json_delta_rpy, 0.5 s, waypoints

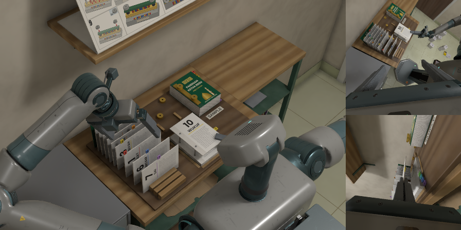R 437 -315 78, 83 55 0, 0 1 -100, 2. L 416 85 419, -4 -45 -89, -74 -59 33, 128. Base. Camera -319 632 1512, 49 -46 -74, -65 -76 5

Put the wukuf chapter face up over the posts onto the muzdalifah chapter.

{"right": {"position": {"x": 0.0, "y": -0.3, "z": -28.8}, "rotation": {"roll": 0.1, "pitch": 0.1, "yaw": 0.0}, "grip": 0.11}, "left": {"position": {"x": 0.0, "y": 0.2, "z": 0.0}}}
